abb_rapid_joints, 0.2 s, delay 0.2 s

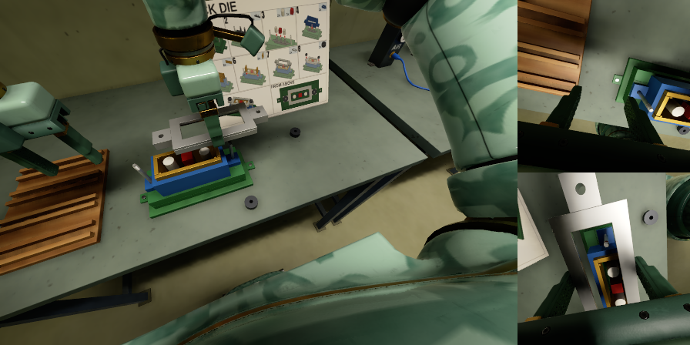R joints 121 18 -89 101 -109 114 -44, 452 -29 165, 0 0 -100, -100 0 0, 80. L joints 132 50 -105 116 144 -108 98, 456 218 153, 0 -1 -100, 1 -100 1, 60. Torso joints 228. Base. Camera 180 -23 397, 50 -19 -85, -35 -94 0
T_ROB_R: MoveAbsJ [120.9,18.1,-89.3,101.1,-109.4,113.8,-44.2], vmax, fine, tool0;
T_ROB_R: g_MoveTo 79.9;
T_ROB_L: MoveAbsJ [131.7,50.3,-104.7,115.6,144.0,-107.7,97.7], vmax, fine, tool0;
T_ROB_L: g_MoveTo 59.6;
Set_torso [228.5];
Set_base [0.0,0.0,0.0];

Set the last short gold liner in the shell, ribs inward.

T_ROB_R: MoveAbsJ [119.3,6.7,-88.8,94.1,-110.0,111.8,-39.1], vmax, fine, tool0;
T_ROB_R: g_MoveTo 69.9;
T_ROB_L: MoveAbsJ [131.6,56.0,-105.6,114.7,143.6,-110.9,93.2], vmax, fine, tool0;
